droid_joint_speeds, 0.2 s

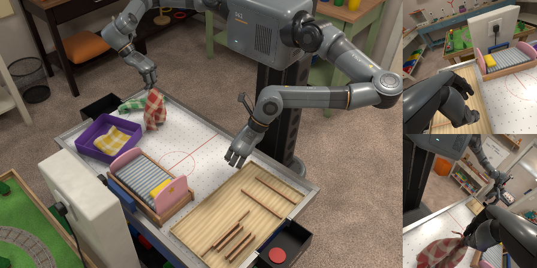R joints 41 80 -32 113 125 -79 -63, 468 -217 245, -2 6 -100, -22 97 6, 0, tips 16 37 125, 24 53 125, 6 53 127, -13 48 121. L joints 12 79 -25 136 56 -63 75, 483 221 177, -14 -33 -93, -96 -17 21, 35, tips 17 -21 124, 26 -73 125, 6 -72 125, -15 -73 121. Torso joints 631. Base. Camera 1137 750 1070, -50 -52 -69, -70 72 -4

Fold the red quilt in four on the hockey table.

[0.18, 0.11, -0.05, 0.02, 0.17, 0.07, 0.15, 1.00, 0.000, 0.000, 0.000, 0.000, 0.000, 0.000, 0.000, 0.000, 0.000, 0.000, 0.000, 0.000, -0.11, 0.14, 0.22, -0.06, 0.56, 0.45, -0.72, 0.63, 0.000, 0.000, 0.000, 0.000, 0.000, 0.000, 0.000, 0.000, 0.000, 0.000, 0.000, 0.000, -0.010, 0.000, 0.000, 0.00]
